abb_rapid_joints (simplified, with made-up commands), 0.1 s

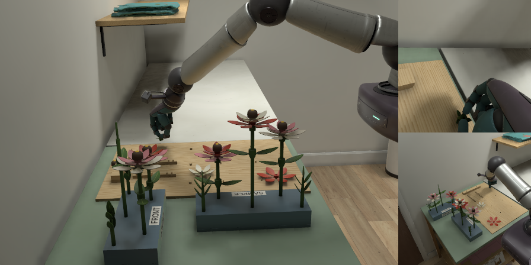R joints 4 71 -28 63 -1 21 49, 697 -269 41, 0 0 -100, 56 -83 0, 2, tips 17 33 107, 19 57 108, 6 43 71, -10 40 63, -21 39 57. Torso joints 712. Base. Camera 572 1075 532, 0 -94 -33, -100 1 -4
MoveAbsJ [3.6,71.2,-28.3,63.2,-0.9,21.4,49.5], v10, fine, tool0;
g_MoveTo 2.0;
Set_thumb [17.4,33.3,106.6];
Set_index [18.7,57.3,108.4];
Set_middle [6.3,43.5,70.6];
Set_ring [-9.9,40.1,62.7];
Set_little [-21.0,39.2,56.9];
Set_torso [711.8];
Set_base [0.0,0.0,0.0];

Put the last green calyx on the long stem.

MoveAbsJ [3.5,62.2,-24.1,67.5,-5.3,23.8,45.8], v400, fine, tool0;
g_MoveTo 0.1;
Set_thumb [17.7,34.9,105.7];
Set_index [19.3,54.4,107.2];
Set_middle [6.2,43.4,69.5];
Set_ring [-9.9,40.7,61.5];
Set_little [-20.5,39.2,56.7];
